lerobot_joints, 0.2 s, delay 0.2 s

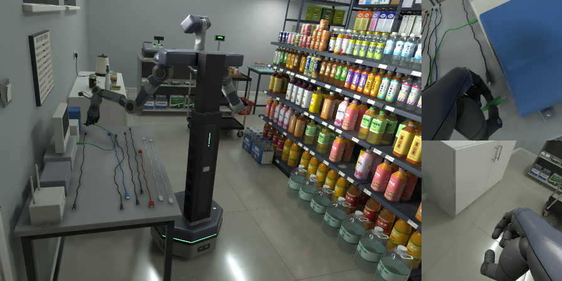R joints 87 36 -71 113 54 -80 12, 440 -273 158, 0 34 -94, 100 -1 0, 10, tips 17 29 106, 17 65 108, 6 43 74, -10 40 66, -21 39 60. L joints 46 40 -16 54 -27 -106 134, 369 599 30, 9 28 -95, 98 -22 3, 0, tips 19 -36 105, 19 -56 107, 6 -45 63, -10 -43 56, -22 -42 51. Torso joints 612. Base. Camera -1600 978 752, 76 -53 -37, -53 -84 10
{"right_j1.pos": 86.8, "right_j2.pos": 36.2, "right_j3.pos": -71.2, "right_j4.pos": 113.2, "right_j5.pos": 54.1, "right_j6.pos": -80.2, "right_j7.pos": 12.4, "right_grip.pos": 10, "right_thumb_x.pos": 17.2, "right_thumb_y.pos": 29.4, "right_thumb_z.pos": 106.3, "right_index_x.pos": 17.5, "right_index_y.pos": 65.0, "right_index_z.pos": 107.7, "right_middle_x.pos": 6.2, "right_middle_y.pos": 43.4, "right_middle_z.pos": 74.1, "right_ring_x.pos": -9.8, "right_ring_y.pos": 40.0, "right_ring_z.pos": 66.1, "right_little_x.pos": -21.1, "right_little_y.pos": 39.4, "right_little_z.pos": 59.6, "left_j1.pos": 45.5, "left_j2.pos": 40.4, "left_j3.pos": -15.9, "left_j4.pos": 54.1, "left_j5.pos": -26.8, "left_j6.pos": -106.2, "left_j7.pos": 134.1, "left_grip.pos": 0, "left_thumb_x.pos": 19.5, "left_thumb_y.pos": -35.7, "left_thumb_z.pos": 105.2, "left_index_x.pos": 18.7, "left_index_y.pos": -55.5, "left_index_z.pos": 107.3, "left_middle_x.pos": 6.3, "left_middle_y.pos": -45.1, "left_middle_z.pos": 62.9, "left_ring_x.pos": -10.0, "left_ring_y.pos": -43.1, "left_ring_z.pos": 55.7, "left_little_x.pos": -22.0, "left_little_y.pos": -41.8, "left_little_z.pos": 50.9, "t1.pos": 612.0, "forward.pos": 0.0, "left.pos": 0.0, "turn_left.pos": 0.0}

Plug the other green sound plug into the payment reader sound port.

{"right_j1.pos": 86.9, "right_j2.pos": 36.2, "right_j3.pos": -71.2, "right_j4.pos": 113.3, "right_j5.pos": 54.1, "right_j6.pos": -80.2, "right_j7.pos": 12.4, "right_grip.pos": 10, "right_thumb_x.pos": 18.0, "right_thumb_y.pos": 28.7, "right_thumb_z.pos": 107.1, "right_index_x.pos": 17.1, "right_index_y.pos": 65.4, "right_index_z.pos": 107.7, "right_middle_x.pos": 6.2, "right_middle_y.pos": 43.5, "right_middle_z.pos": 74.4, "right_ring_x.pos": -9.9, "right_ring_y.pos": 40.2, "right_ring_z.pos": 65.5, "right_little_x.pos": -20.8, "right_little_y.pos": 39.4, "right_little_z.pos": 59.6, "left_j1.pos": 45.4, "left_j2.pos": 40.2, "left_j3.pos": -15.9, "left_j4.pos": 54.3, "left_j5.pos": -26.8, "left_j6.pos": -106.4, "left_j7.pos": 134.1, "left_grip.pos": 0, "left_thumb_x.pos": 20.5, "left_thumb_y.pos": -42.7, "left_thumb_z.pos": 102.2, "left_index_x.pos": 20.2, "left_index_y.pos": -46.8, "left_index_z.pos": 102.2, "left_middle_x.pos": 6.3, "left_middle_y.pos": -44.3, "left_middle_z.pos": 62.7, "left_ring_x.pos": -10.1, "left_ring_y.pos": -43.3, "left_ring_z.pos": 55.5, "left_little_x.pos": -22.0, "left_little_y.pos": -41.8, "left_little_z.pos": 49.8, "t1.pos": 612.0, "forward.pos": 0.0, "left.pos": -0.1, "turn_left.pos": 0.0}
